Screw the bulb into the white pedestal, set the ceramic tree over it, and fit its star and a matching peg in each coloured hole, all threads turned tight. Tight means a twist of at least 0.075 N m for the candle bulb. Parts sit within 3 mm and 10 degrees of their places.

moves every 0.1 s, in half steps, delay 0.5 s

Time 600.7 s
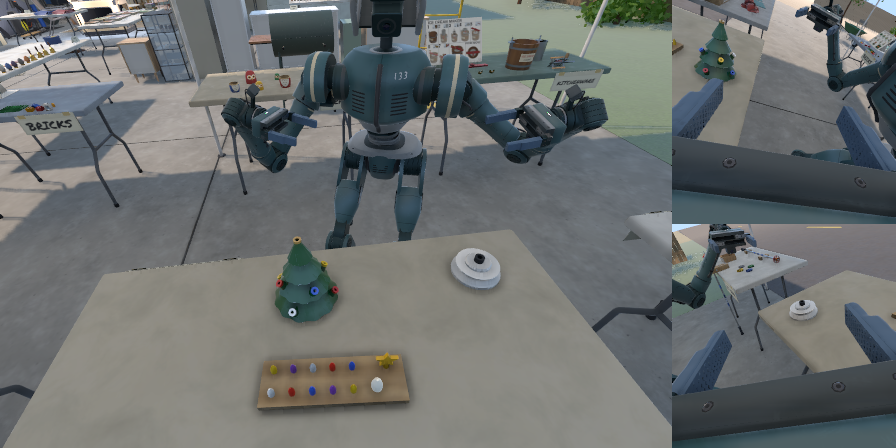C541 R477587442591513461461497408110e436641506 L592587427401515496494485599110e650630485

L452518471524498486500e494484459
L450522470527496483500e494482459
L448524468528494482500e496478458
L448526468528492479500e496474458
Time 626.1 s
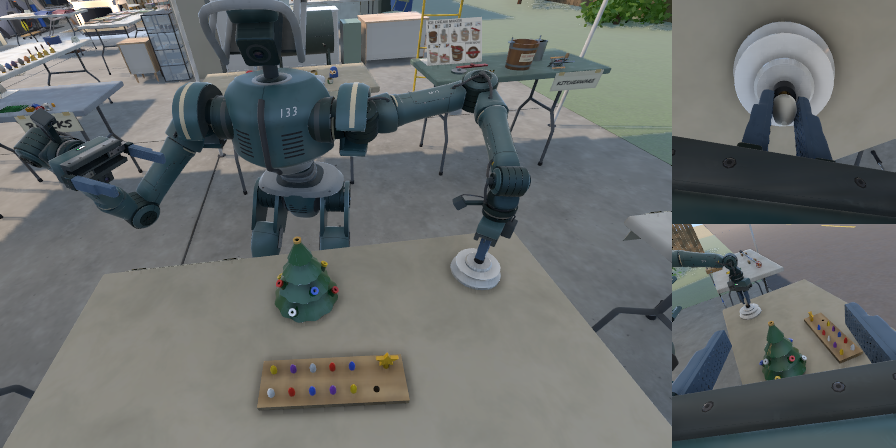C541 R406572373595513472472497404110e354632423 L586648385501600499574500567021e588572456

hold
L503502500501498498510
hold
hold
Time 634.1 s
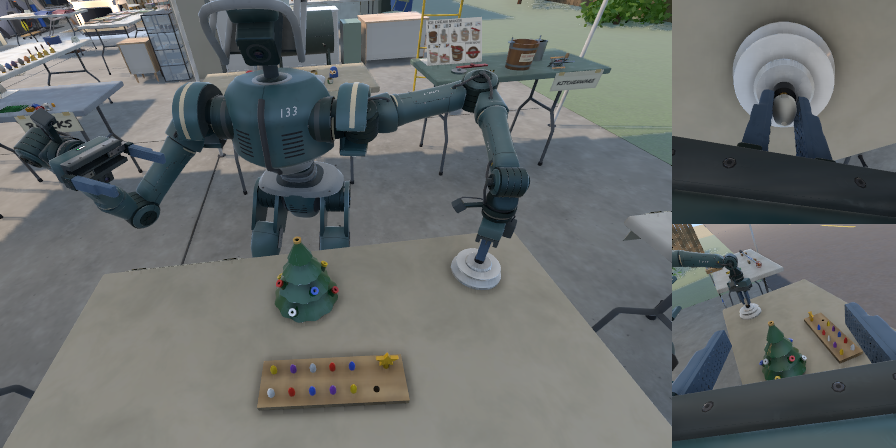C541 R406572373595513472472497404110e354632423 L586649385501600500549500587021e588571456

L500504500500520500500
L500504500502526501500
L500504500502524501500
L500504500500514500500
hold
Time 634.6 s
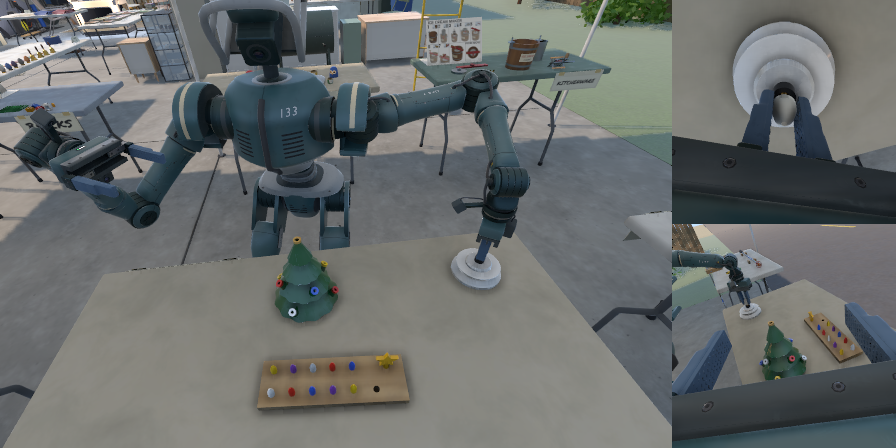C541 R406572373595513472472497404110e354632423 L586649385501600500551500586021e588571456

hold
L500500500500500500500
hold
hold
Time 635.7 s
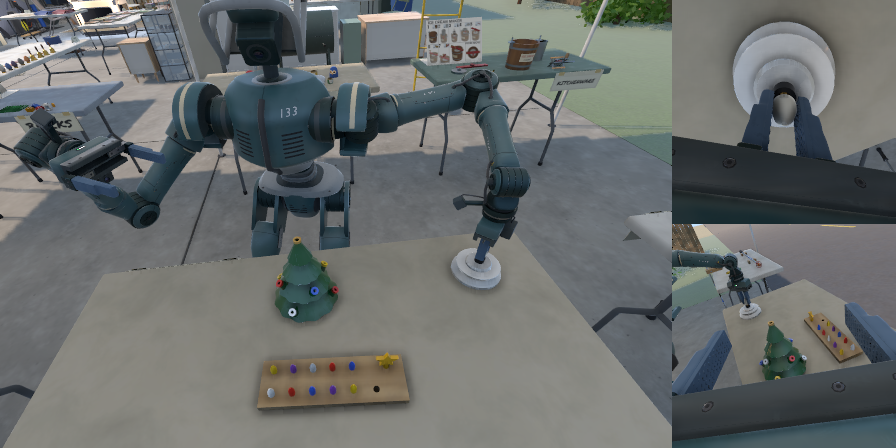C541 R406572373595513472472497404110e354632423 L586649385501600500562500579021e588571456

hold
hold
hold
hold
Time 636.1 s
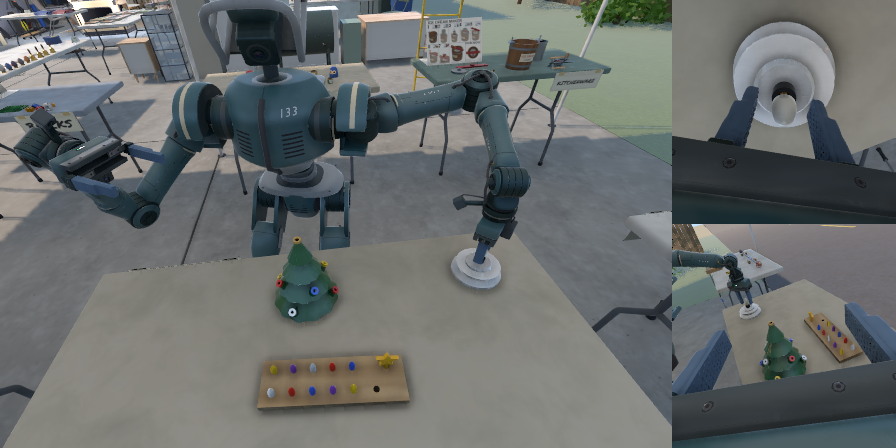C541 R406572373595513472472497404110e354632423 L586649385501600500562500579057e588571456

L500494500500502500500
L500478500
L498456499
L491436498500498503500
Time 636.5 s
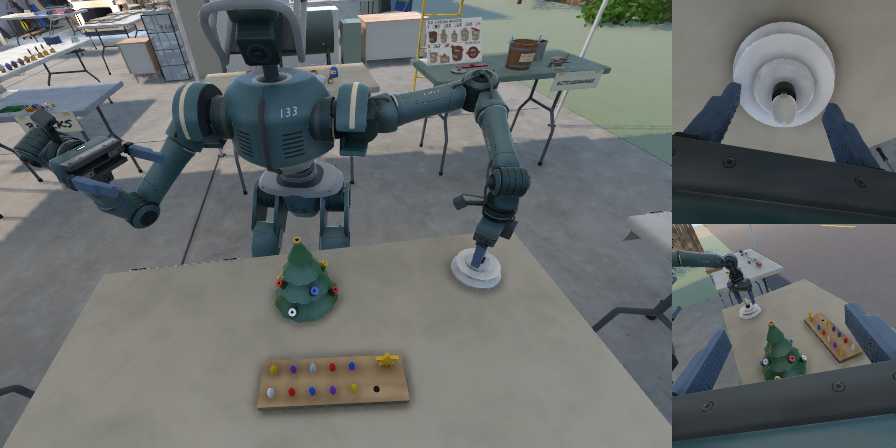C541 R406572373595513472472497404110e354632423 L586649385501600500562500579079e588571456

L475432493502494507500
L447448485505484517500
L426468481505476522500
L418476477505472525500
L417478476505474525500
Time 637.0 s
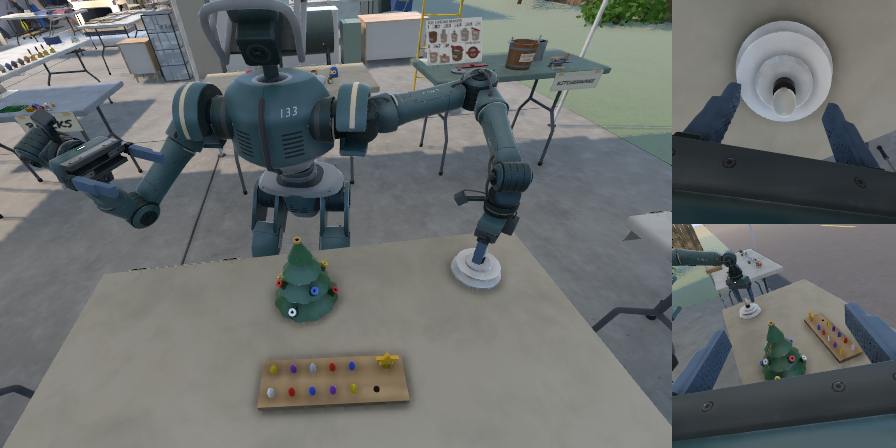C541 R406572373595513472472497404110e354632423 L586640385500600499562501578079e587570458

L415480475505474525500
L415478475504474527500e504520473
L417478476504472527500
L417478476504472524500
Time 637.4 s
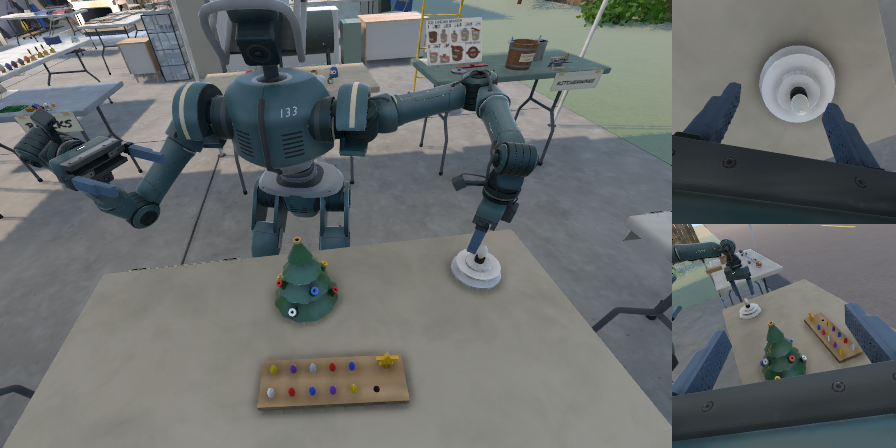C541 R406572373595513472472497404110e354632423 L572632381486599501549506587079e588572454

L417478476505474525500
L418476474504474527500
L418476474504474527500
L418476474503474525500
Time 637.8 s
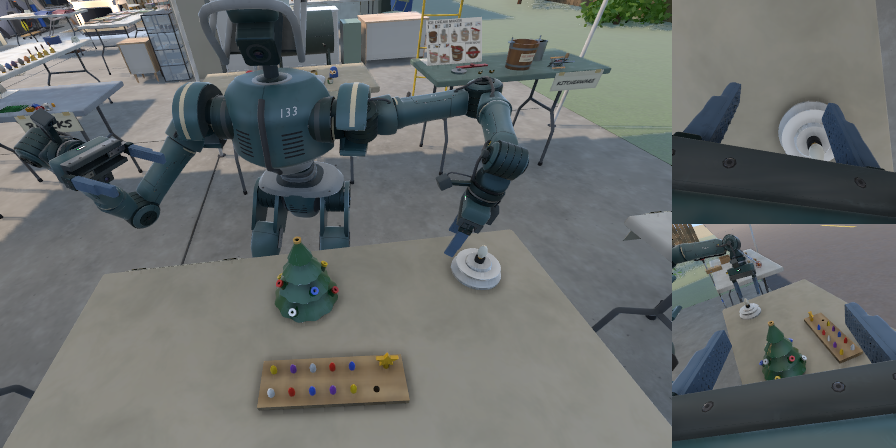C541 R406572373595513472472497404110e354632423 L556627376469595500532510594079e589575448

L416476473503472525500
L416474473504472527500
L419474473505472525500
L419476473505474525500
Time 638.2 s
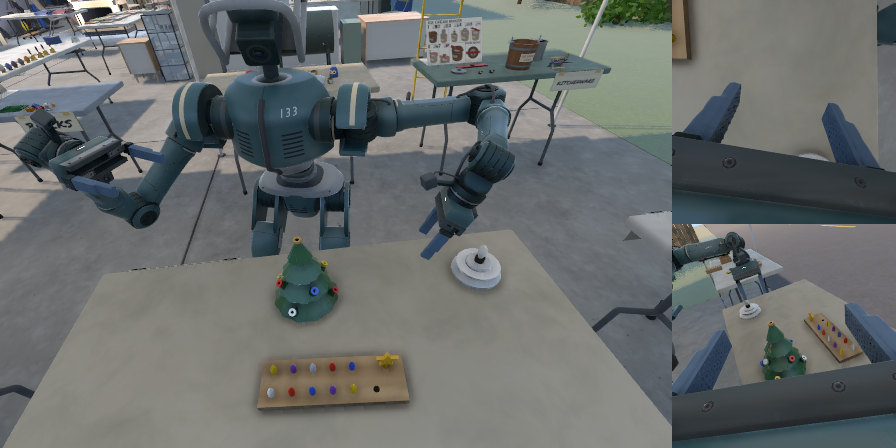C541 R406572373595513472472497404110e354632423 L539623370453588495511511599079e589577442

L419476473504474527500
L426476473503474525500
L440480479502478520500
L457486486501486514500
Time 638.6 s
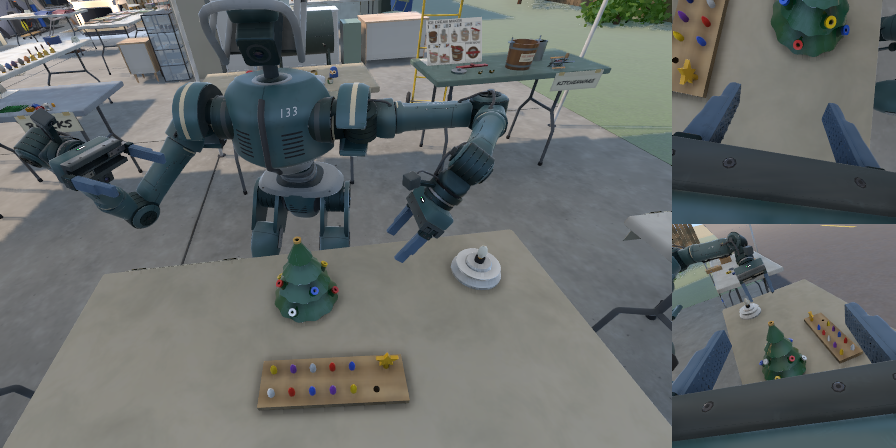C541 R406572373595513472472497404110e354632423 L519617363438577486487508599079e589579436

L479494494502494507500
hold
hold
hold
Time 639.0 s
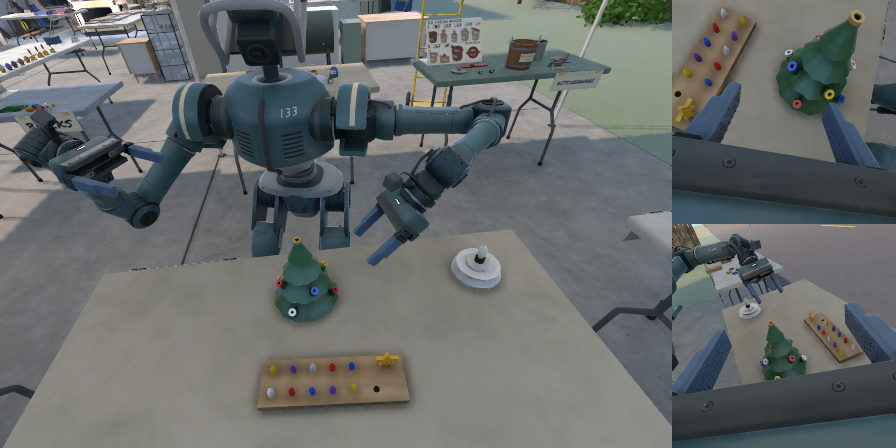C541 R406572373595513472472497404110e354632423 L505612358430567477470502595079e588581430

hold
B500499501
B499496504
B499490509
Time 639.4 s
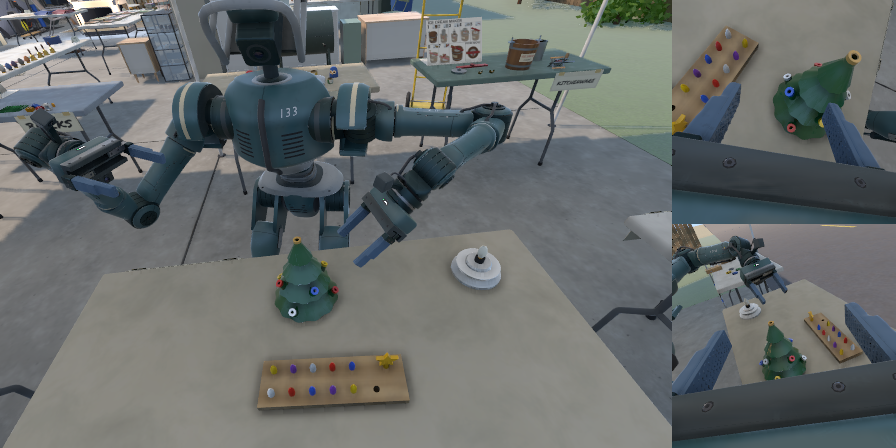C541 R406572373595513472472497404110e354632423 L501611357428564474466500594079e588582428

B498483514
B498477519
B497473523
B497469527
B497466530
B497464532
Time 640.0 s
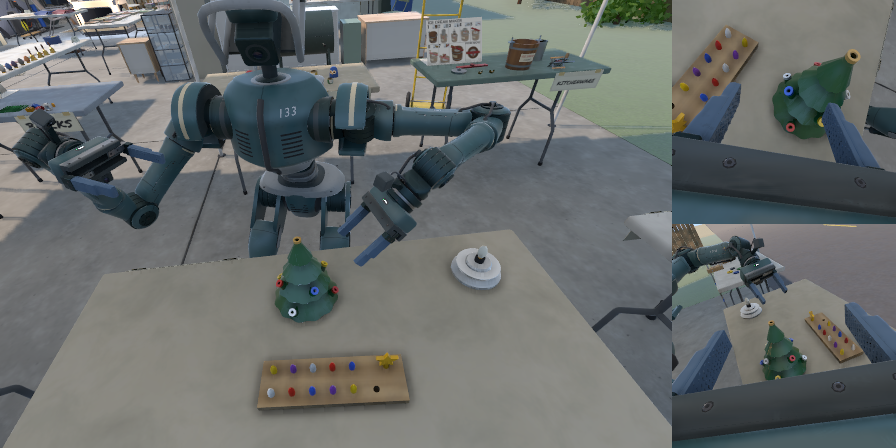C541 R406572373596514474474497404110e351632422 L501611358428564473464500593079e585582432

B496463532
B496464531
B497466530
B497469527
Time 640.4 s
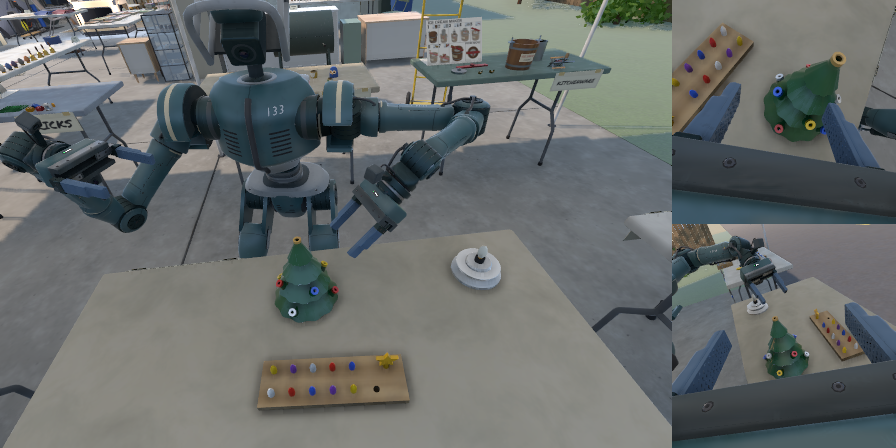C541 R400572372597513482482497402110e342632417 L496611365431564467457500590079e575582445

B497472524
B497476520
B498482516
B499488511
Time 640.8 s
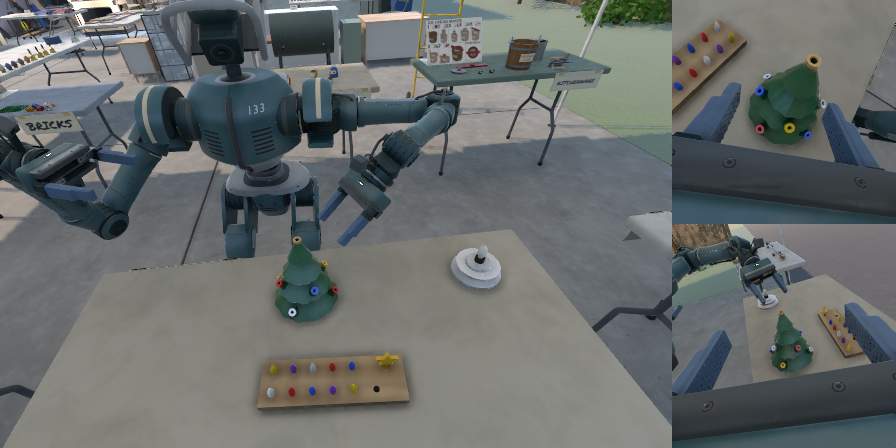C541 R394572371599513490490497401110e332632410 L491611372434564462450500586079e561582460

hold
hold
hold
hold
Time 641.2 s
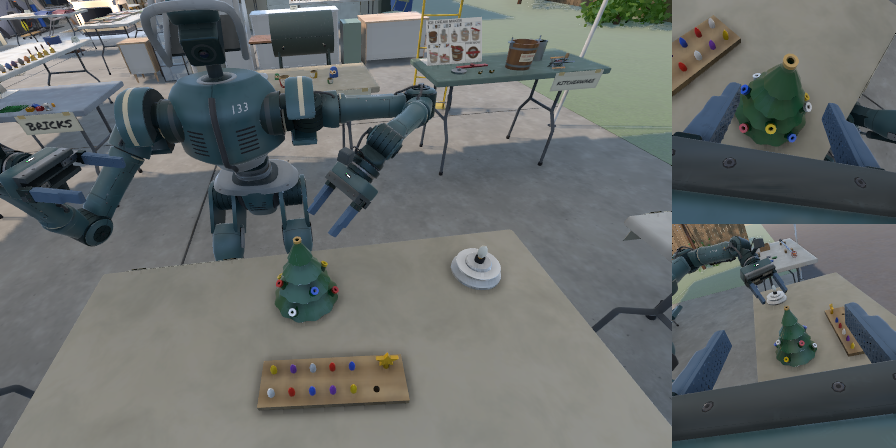C541 R390572370599513496497497400110e326632405 L486611378437565457444500583079e551582469

hold
hold
hold
L492514494
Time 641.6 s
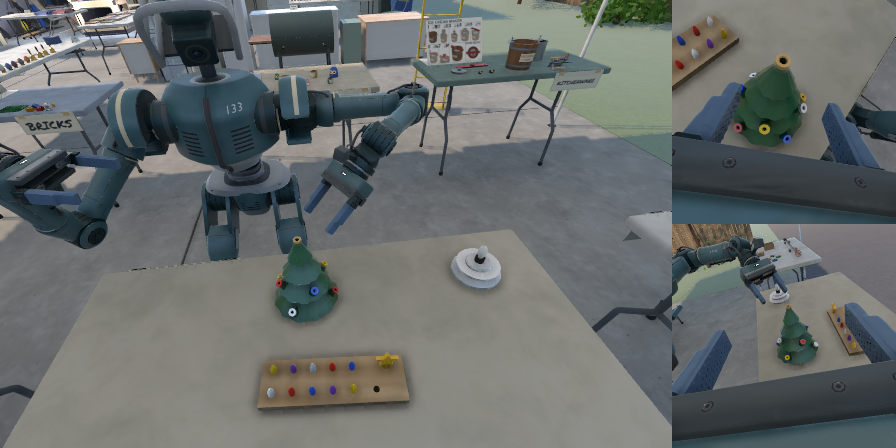C541 R389572369599513498498497400110e325632404 L485611378437564456443500582079e550582470

L483528486
L475542480500498500500
L471548476
L469550475499498502500
L470546473
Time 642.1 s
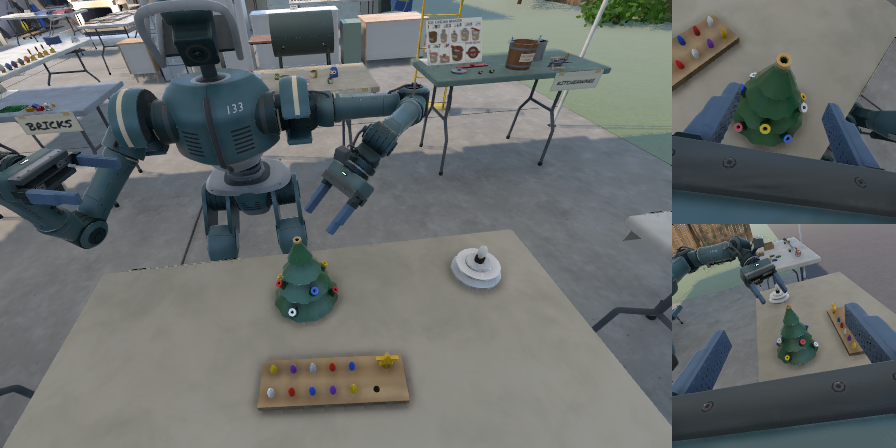C541 R389572369599513498498497400110e325632404 L485611378437564456443500582079e550582470

L471542476
L472536480500498500500
L474530481
L475524483
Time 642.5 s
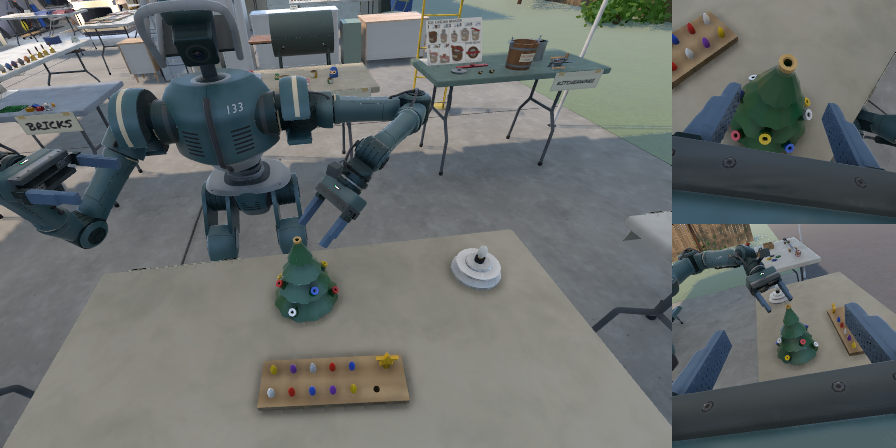C541 R389572369599513498498497400110e325632404 L479622373438564456442500581079e550586462

L485514490
hold
L500500500
L500500500
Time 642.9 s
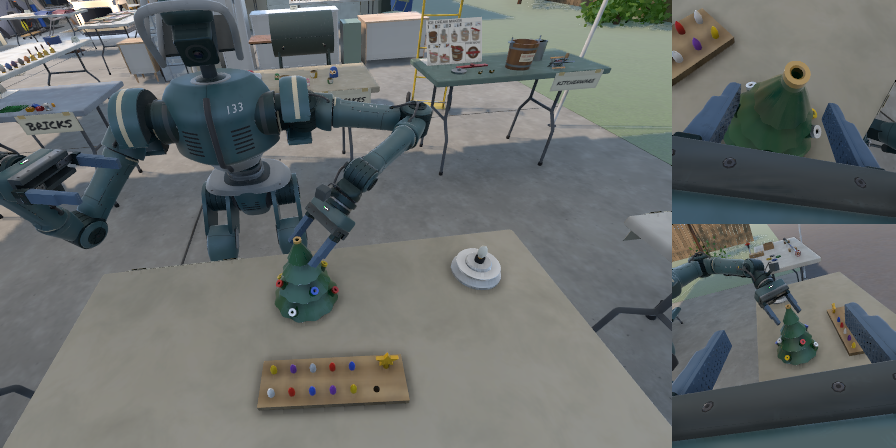C541 R389572369599513498498497400110e325632404 L473630368438564455441500581079e549591455

L500500500500500500460
L500500500500500500460
L500500500500500500460
L500500500500500500460
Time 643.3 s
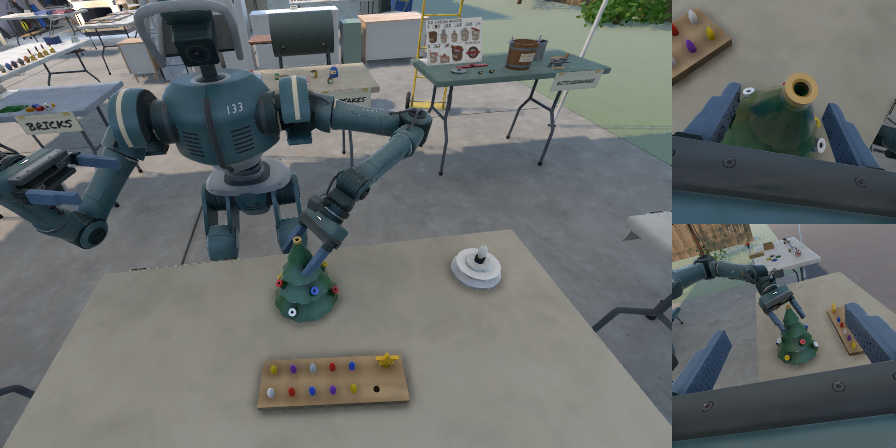C541 R389572369599513498498497400110e325632404 L471632367438564455441500581079e549592452

L500500500500500500460
L500500500500500500490
L502496501500500500490
L504474501500500500490
